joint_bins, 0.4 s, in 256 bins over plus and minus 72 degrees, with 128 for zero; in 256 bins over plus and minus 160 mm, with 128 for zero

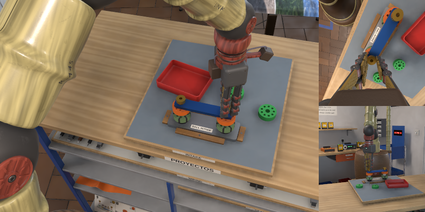R joints 14 15 30 92 0 42 -141, 577 -137 132, 0 0 -100, 80 60 0, 23. Torso joints 259. Camera 9 -295 868, 53 34 -78, 43 -90 -9

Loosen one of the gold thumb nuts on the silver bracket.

128 128 128 127 128 129 105 64 128
